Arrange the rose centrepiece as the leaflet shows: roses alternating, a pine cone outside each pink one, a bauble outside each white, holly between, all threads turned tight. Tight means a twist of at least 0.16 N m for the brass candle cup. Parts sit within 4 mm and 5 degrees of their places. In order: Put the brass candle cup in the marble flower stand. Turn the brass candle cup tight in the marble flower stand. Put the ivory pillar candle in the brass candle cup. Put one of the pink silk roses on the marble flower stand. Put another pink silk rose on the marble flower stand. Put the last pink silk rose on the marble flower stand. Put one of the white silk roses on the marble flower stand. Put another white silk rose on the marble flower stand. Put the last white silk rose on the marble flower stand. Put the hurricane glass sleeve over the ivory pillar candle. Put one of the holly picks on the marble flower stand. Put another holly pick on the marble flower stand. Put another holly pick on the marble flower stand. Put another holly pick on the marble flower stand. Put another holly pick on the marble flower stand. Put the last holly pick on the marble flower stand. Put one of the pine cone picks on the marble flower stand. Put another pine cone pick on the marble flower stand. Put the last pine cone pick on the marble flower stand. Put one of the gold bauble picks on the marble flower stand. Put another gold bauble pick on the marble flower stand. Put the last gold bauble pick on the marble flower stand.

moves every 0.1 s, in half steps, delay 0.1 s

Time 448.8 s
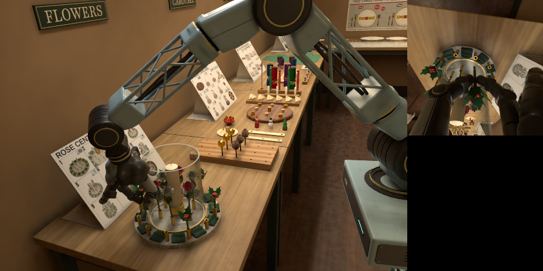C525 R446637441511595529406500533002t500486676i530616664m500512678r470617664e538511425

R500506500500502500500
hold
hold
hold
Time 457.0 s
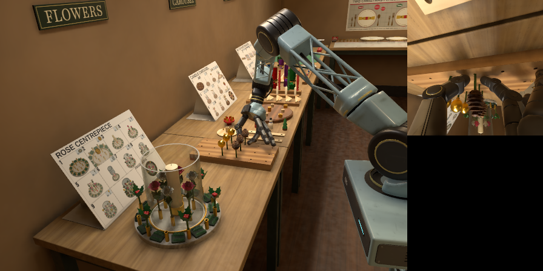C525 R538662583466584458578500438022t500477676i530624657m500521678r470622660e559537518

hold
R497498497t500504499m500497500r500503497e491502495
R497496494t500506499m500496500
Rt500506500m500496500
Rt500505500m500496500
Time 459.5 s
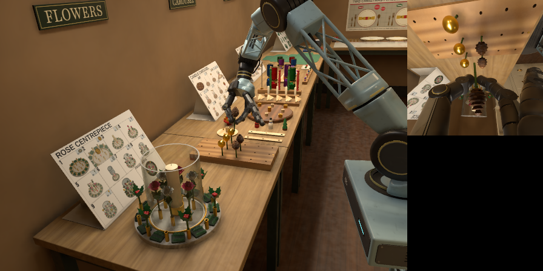C525 R522628563472584454586501449003t500487676i530614666m500513678r470616664e559516496

R430492412499482499500e474484446
R430498412500482500500e473488447
R428504410500480500500
R429506412500480500500
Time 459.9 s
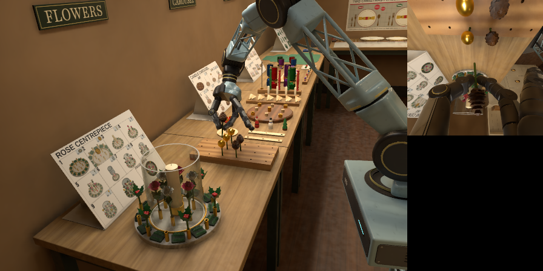C525 R508627545478584451592500460003t500487676i530614666m500513678r470616664e555512484

R428508410500482500500
R428510410499482501500
R429514412499482501500
R430516412499482499500
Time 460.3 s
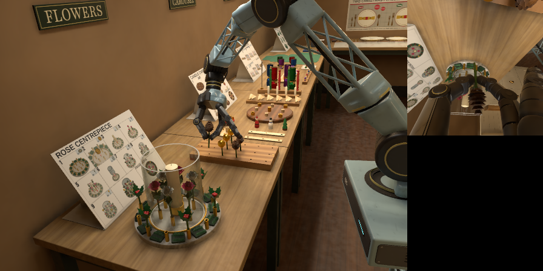C525 R492629525486584448597501474003t500487676i530614666m500513678r470616664e549511474

R431520413500482500500
R431522413500484500500
R434532416500488500500
R438540420500490500500
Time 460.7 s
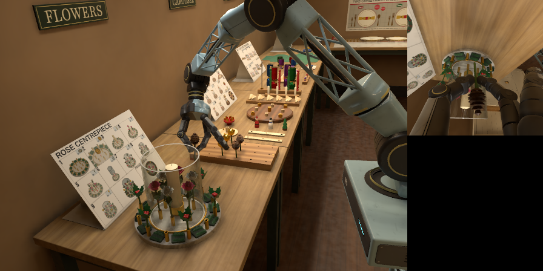C525 R479634507492584447599500485003t500487676i530614666m500513678r470616664e543513466

R456544442
R474542467
R488532486499500501500
R496520496
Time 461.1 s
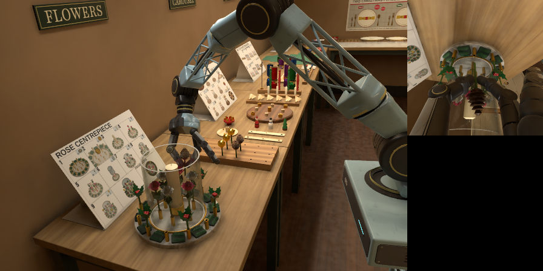C525 R472642499494584446599500488003t500487676i530614666m500513678r470616664e538517464

R500512500
hold
R500504500
hold
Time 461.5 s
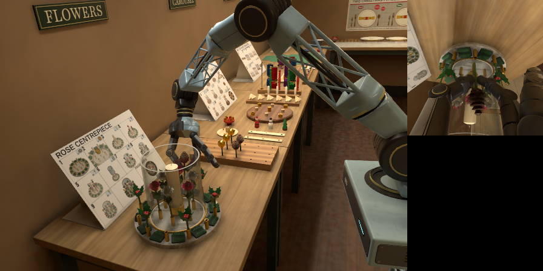C525 R472644499493584446599500488003t500487676i530614666m500513678r470616664e537517465

hold
hold
R499506501498500496500
R499512504496500493500
R496518504493500490500
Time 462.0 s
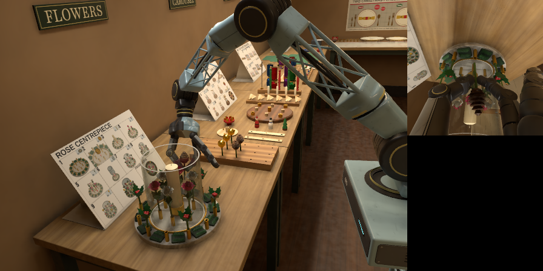C525 R472645499495584445599498488003t500487676i530614666m500513678r470616664e536519466

R496518504493500490500
R497518497m500497499
R497518494
R500520494
